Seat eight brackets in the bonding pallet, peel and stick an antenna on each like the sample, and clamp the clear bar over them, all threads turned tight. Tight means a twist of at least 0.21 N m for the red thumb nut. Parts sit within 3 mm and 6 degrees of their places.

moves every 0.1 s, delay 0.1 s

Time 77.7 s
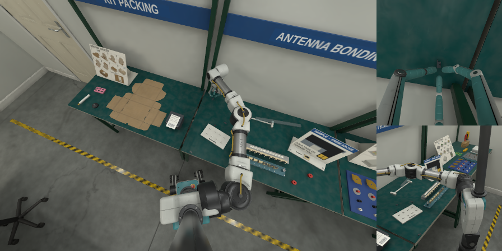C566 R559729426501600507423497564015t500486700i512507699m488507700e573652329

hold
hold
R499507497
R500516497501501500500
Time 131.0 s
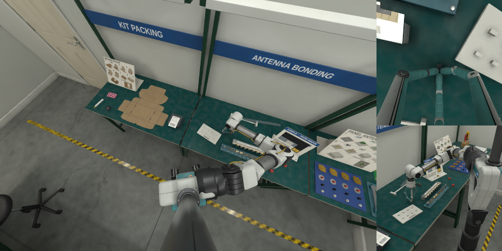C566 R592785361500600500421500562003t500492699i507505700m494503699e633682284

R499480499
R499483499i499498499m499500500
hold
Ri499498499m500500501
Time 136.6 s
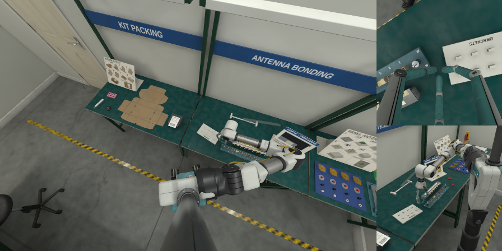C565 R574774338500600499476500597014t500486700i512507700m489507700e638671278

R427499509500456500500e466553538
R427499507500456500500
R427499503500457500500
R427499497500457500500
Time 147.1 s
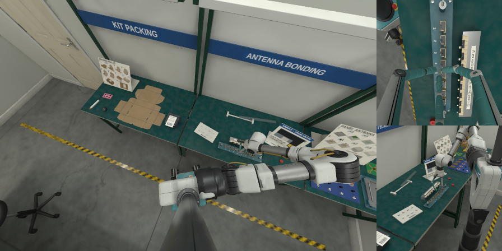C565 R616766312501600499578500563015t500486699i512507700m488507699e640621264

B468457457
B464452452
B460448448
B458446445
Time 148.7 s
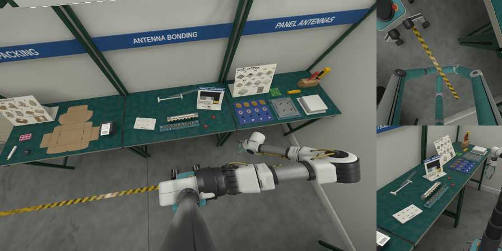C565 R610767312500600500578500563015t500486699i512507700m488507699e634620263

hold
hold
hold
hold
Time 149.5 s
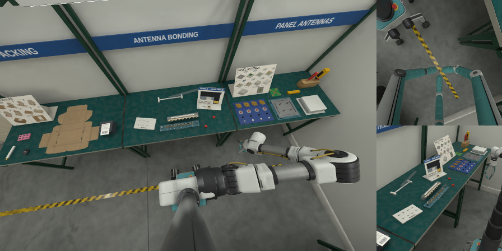C565 R614767312500600499578500563015t500486699i512507700m488507699e638621262

R488499509503499501500
R477500519505498502500
R463500531508496504500
R454500539510495505500
R448500544512495505500
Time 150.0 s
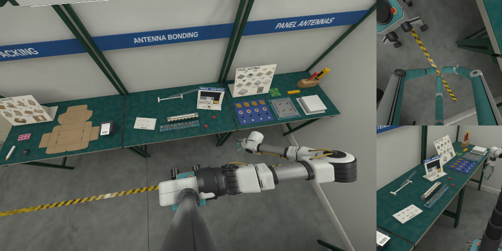C565 R608767317498600503577499564015t500486699i512507700m488507699e639624263

R446500546512495505500
R444501547513494505500
R444501547513494505500
R444501548513494505500
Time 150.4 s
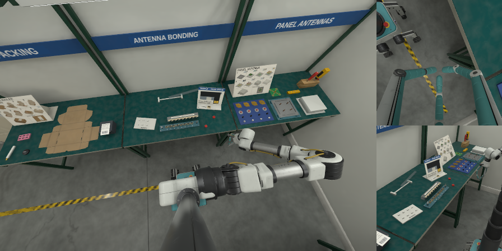C565 R592767332492599515573495568015t500486699i512507700m488507699e642637266

R444501548513495505500
R444500548514495505500
R444501547514495505500
R444501547514495505500
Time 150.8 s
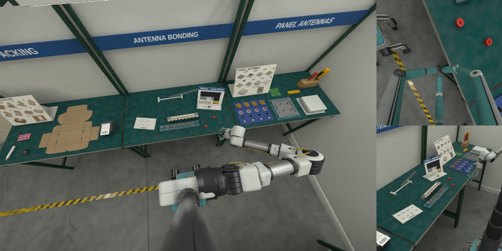C565 R574768348486595528569490571015t500486699i512507700m488507699e642655272

R445501547514495504500
R444501548514495504500
R444501548514495504500
R444501548514495504500
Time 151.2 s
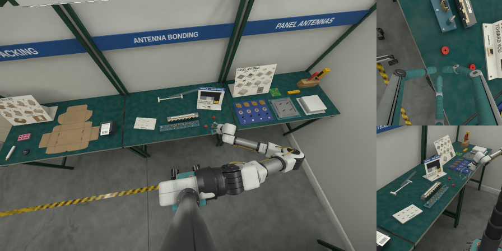C565 R557768364479589540566483573015t500486699i512507700m488507699e637675279

R444501547514495504500e470552524
R444501547514495503500e467549524
R445502547514495503500e464547524
R446506546514496503500e461546522
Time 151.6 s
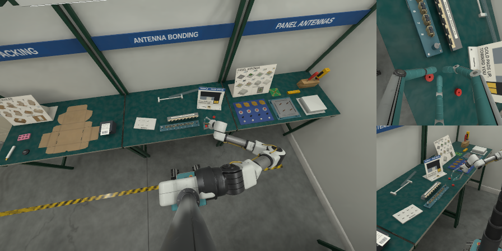C566 R539769379473582551563475574015t500486699i512507700m488507699e628693286

R450512542513497503500
R463521530510498502500
R478527517
R491524506
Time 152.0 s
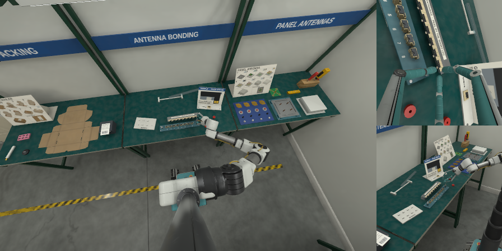C566 R524771394469574560561467572015t500486699i512507700m488507699e616707293

hold
hold
hold
hold
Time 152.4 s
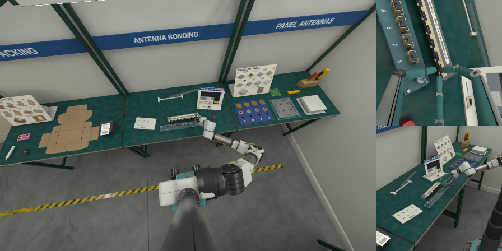C566 R522777396468572562561465572015t500486699i512507700m488507699e613711292

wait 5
R500502499
R500506500
R500508501
R498508501
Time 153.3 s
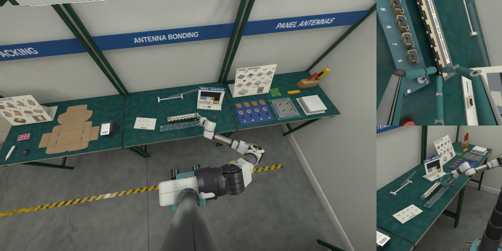C566 R522778396468572562561465571015t500486699i512507700m488507699e612712292

R497506501
R497504502
R496501502
R496500503
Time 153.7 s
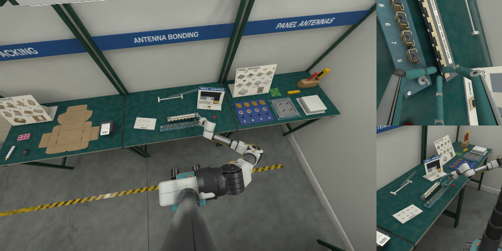C566 R522781396468572562561465572015t500486699i512507700m488507699e611713292

hold
hold
hold
hold
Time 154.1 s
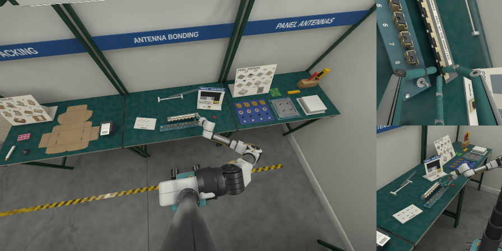C566 R521781397468572562561465571015t500486699i512507700m488507699e610714293

R499499499500499500500
hold
R499499500496499498500
R498498501492500495500
R498496503487500493500
R497496503485500492500e491482533
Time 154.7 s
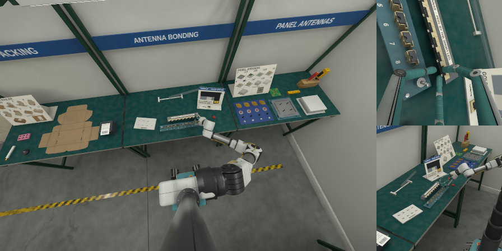C565 R521781398469574559560467573015t500486699i512507700m488507699e610713295

R497496502484500492500
R497497502485500492500
R498498501486500493500i499499500
R498499501487500493500
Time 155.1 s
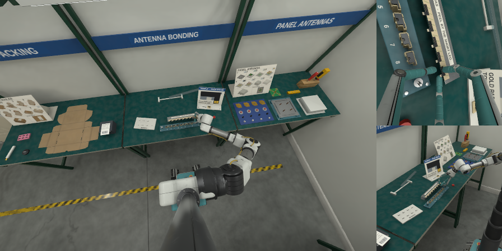C566 R521781398475585547557474578015t500486699i513508699m488507699e606708304

R498499500
Ri498498500
R499500499
R499499498
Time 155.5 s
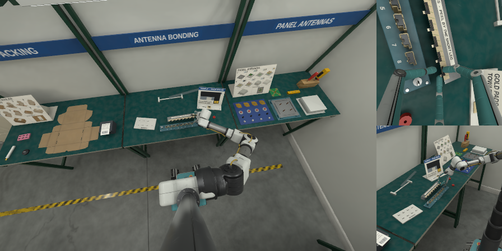C566 R521781398480590538556479580016t500486699i513508699m488507699e603706310

R499498499
R499496499i497497500
R499495499
R499493498502500501500
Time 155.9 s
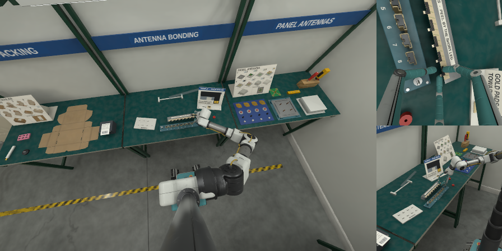C566 R521780398481591537556479580015t500486699i513507700m488507699e603706310

R500492498508500504500
R501492496513500507500i501501500
R502491494517500509500
R502491494518500509500
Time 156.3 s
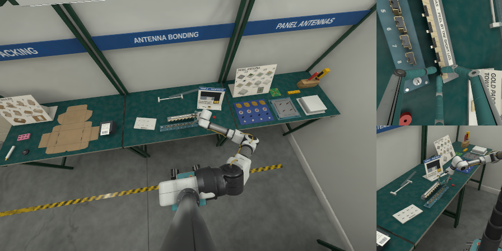C566 R521779397478588542557476579013t500486699i511505700m488507699e605706307

R501492495
R500495497508499504500i500501500
hold
hold
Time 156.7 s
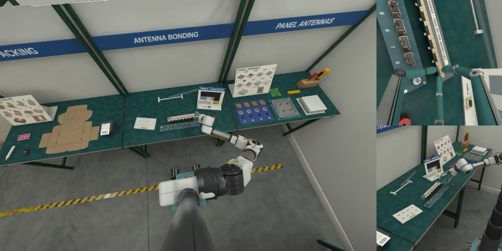C566 R521776397472579555559469575014t500486699i512506700m488507699e610708300

hold
hold
R488493498500493493500t500497500i503501500m497501500
R476488498501486487500t500492500i507504500m493504500e488491525
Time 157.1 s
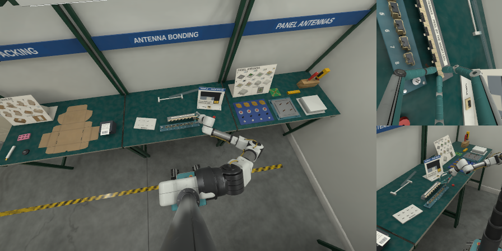C566 R521776397471578556559469575014t500486699i512507700m488507699e611708299

R463485499501477480500t500493500
R456487500501472476500
R452490499500469474500
R451494498499467474500
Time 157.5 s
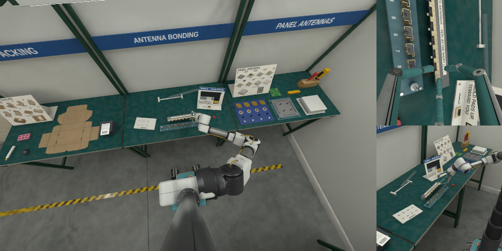C566 R512773397474582551537460584030t500479699i518511700m482511700e605706308

R451498498499466475500
R452501499498465476500
R457505499498468479500e456485535
R464508499498473483500e461487528
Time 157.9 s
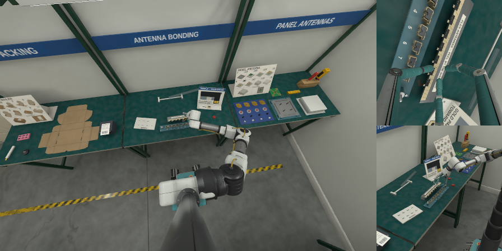C566 R498772396480589542494456590030t500478699i519511700m481511700e591703321

R476507499499482489500
hold
hold
R498500498500499499500
